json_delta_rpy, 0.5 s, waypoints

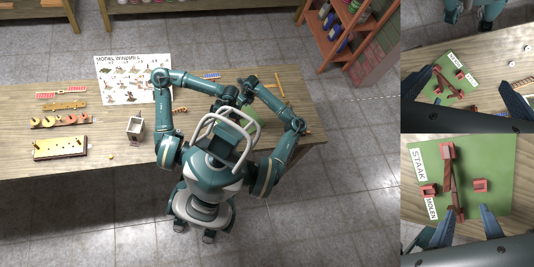R 486 -54 177, 0 0 -100, 84 -55 0, 40. L 271 25 327, 0 0 -100, 0 100 0, 110. Base. Camera -432 19 1472, 46 7 -88, 28 -96 7

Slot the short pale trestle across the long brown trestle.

{"right": {"position": {"x": 19.9, "y": -187.9, "z": -10.5}, "rotation": {"roll": 0.3, "pitch": 0.2, "yaw": 28.6}}, "left": {"position": {"x": 0.1, "y": -0.4, "z": 0.3}}, "base": {"forward": -0.1, "left": 0.0, "turn_left": 0.0}}
